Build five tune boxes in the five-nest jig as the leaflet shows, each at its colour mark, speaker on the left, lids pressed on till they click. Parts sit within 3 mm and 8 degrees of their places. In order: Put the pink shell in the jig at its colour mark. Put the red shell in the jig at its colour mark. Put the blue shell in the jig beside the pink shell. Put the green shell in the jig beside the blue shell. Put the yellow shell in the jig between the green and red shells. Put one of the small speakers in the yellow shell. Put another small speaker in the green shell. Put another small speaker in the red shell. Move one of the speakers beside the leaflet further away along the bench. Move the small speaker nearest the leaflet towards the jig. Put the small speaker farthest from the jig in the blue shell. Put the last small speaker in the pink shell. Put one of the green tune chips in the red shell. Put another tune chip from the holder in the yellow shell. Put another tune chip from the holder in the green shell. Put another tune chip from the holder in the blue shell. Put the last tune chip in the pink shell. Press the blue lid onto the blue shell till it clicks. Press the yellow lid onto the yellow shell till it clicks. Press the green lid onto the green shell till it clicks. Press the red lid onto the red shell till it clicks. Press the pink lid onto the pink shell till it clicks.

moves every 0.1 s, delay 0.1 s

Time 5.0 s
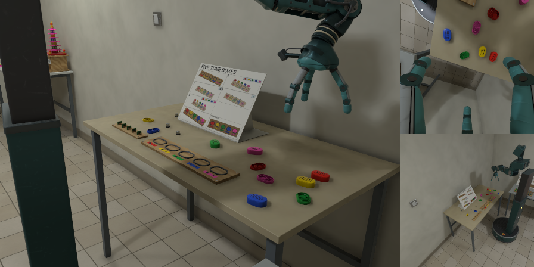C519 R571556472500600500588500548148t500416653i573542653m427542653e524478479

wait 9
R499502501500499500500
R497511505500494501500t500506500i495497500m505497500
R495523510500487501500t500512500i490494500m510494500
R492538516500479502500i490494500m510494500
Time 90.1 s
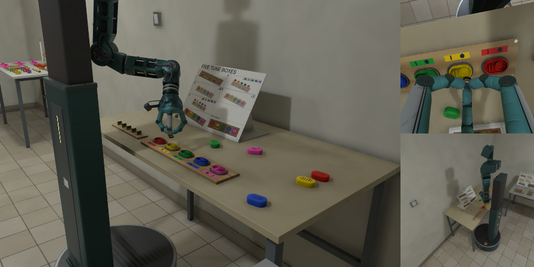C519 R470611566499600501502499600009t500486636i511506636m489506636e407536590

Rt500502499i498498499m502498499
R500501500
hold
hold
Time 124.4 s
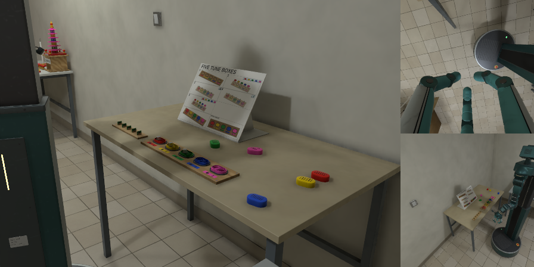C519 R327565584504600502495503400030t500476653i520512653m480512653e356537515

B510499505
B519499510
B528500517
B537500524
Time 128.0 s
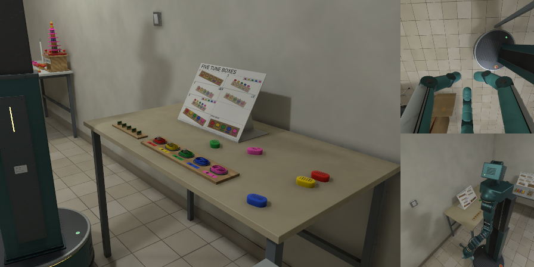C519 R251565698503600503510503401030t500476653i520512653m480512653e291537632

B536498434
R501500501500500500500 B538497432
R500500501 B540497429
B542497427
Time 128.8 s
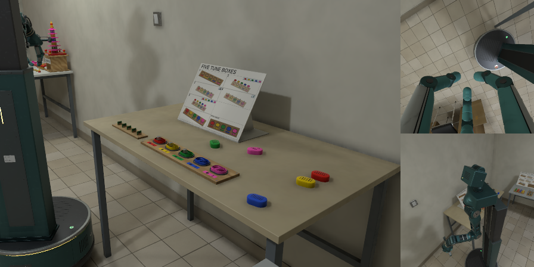C519 R277565742504600502470503405030t500476653i520512653m480512653e287537665

B550495417
B551495417
B551495418
B552495416
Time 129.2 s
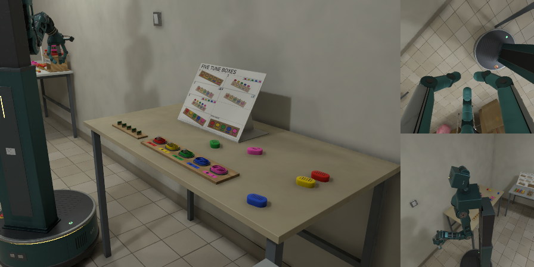C519 R301565763504600500447503415030t500476653i520512653m480512653e292537685

B553495415
B553494414
B554494413
B554495416
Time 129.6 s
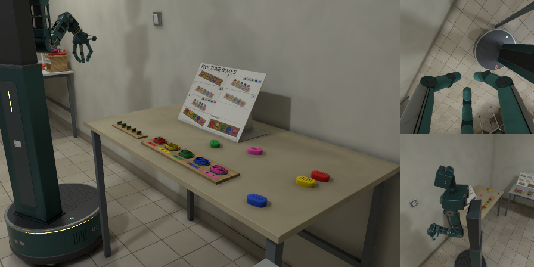C519 R331565778504600499427503432030t500476653i520512653m480512653e302537706

B554495416
B553495414
B553494414
B553495415
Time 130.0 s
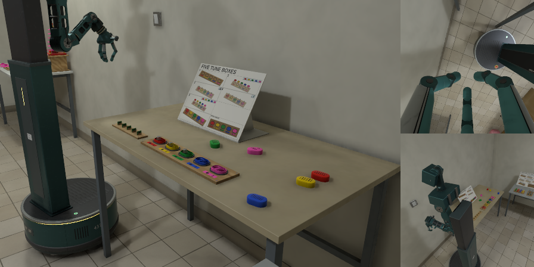C519 R365565785504600498412503453030t500476653i520512653m480512653e318537723

R501500499 B552495417
B551495418
B550495419
B549495422
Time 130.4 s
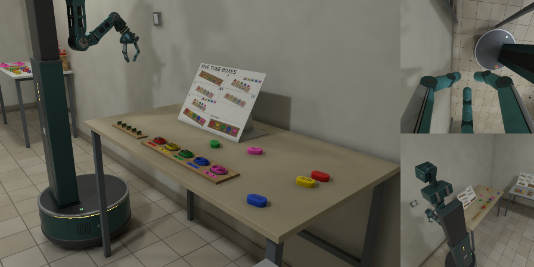C519 R398565783503600497403503478030t500476653i520512653m480512653e337537735

B548495425
B547496428
B545496432
B543496433
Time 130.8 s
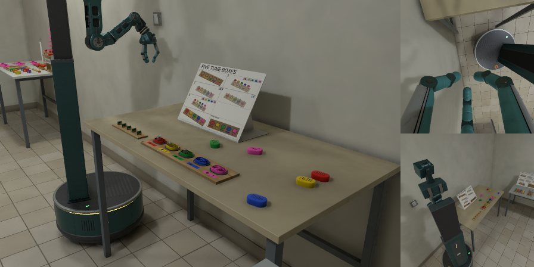C519 R427565773503600497400503502030t500476653i520512653m480512653e357537742

B542496436
B540497440
B538497445
B536498448
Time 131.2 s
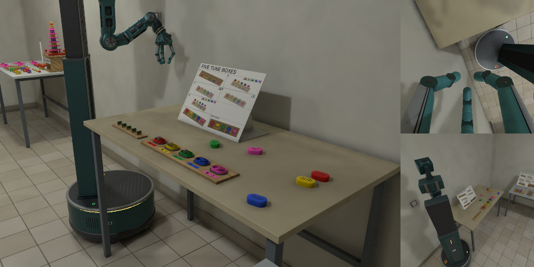C519 R450565759502600496403503522030t500476653i520512653m480512653e375537743

B534498451
B531498455
B529498458
B527499463
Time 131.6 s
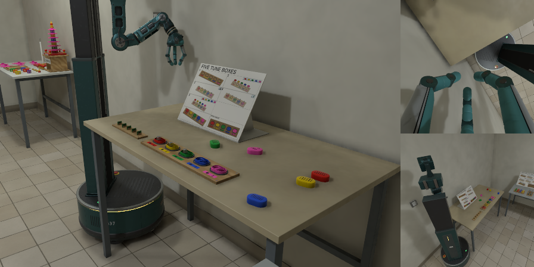C519 R467565745501600496408503538030t500476653i520512653m480512653e390537742

B524499468
R499500501 B521499471
B519499473
B516499477
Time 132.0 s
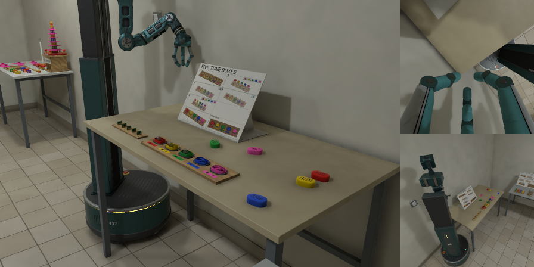C519 R476566734501600496413503548030t500476653i520512653m480512653e400537739

B514500481
B511500485
R500499501 B508500488
B505500491
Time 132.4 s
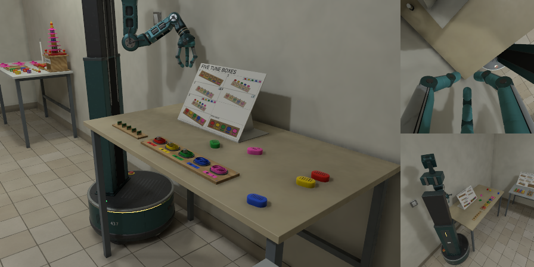C519 R481566728500600496415502553030t500476653i520512653m480512653e406537737

B502500494
R499500500 B500500493
B500500487
B500500477
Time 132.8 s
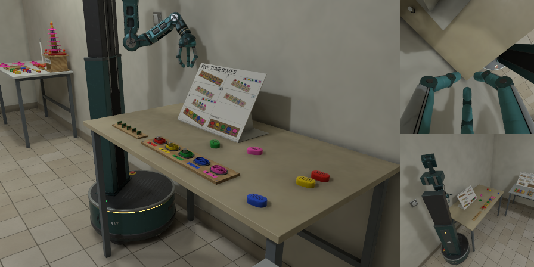C519 R482565727500600496416503555030t500476653i520512653m480512653e408537736

B500500468
R501500499 B500500459
R500500499 B501500450
B501500443
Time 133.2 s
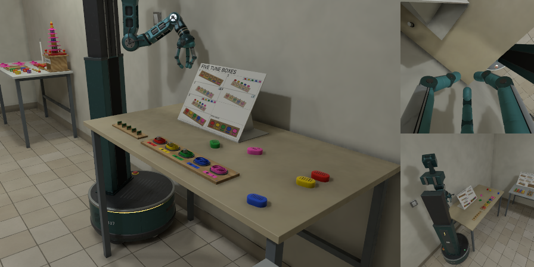C519 R480565718500600496422503563030t500476653i520512653m480512653e407537735

B501500436
B500500431
R500500499 B500500426
B500500422
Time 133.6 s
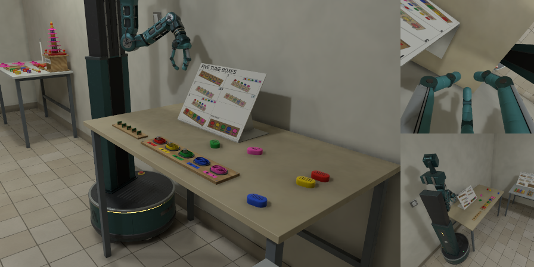C519 R474565701499600496436503577030t500476653i520512653m480512653e406537733

B500500419
B500500417
B501500417
B501500419
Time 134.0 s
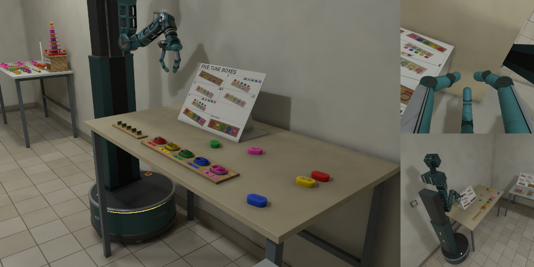C519 R463565683498600496456503590030t500476653i520512653m480512653e404537730

B500499422
B500499424
B500499429
B500499435
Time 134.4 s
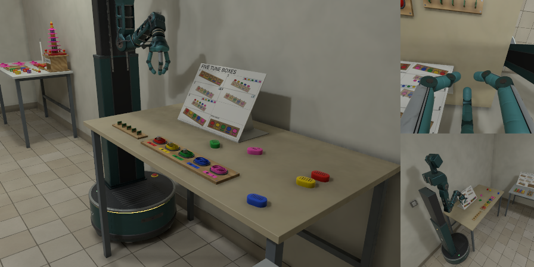C519 R448565668497600497478503598030t500476653i520512653m480512653e402537728

B500499442
B500499449
B500499458
B500499467
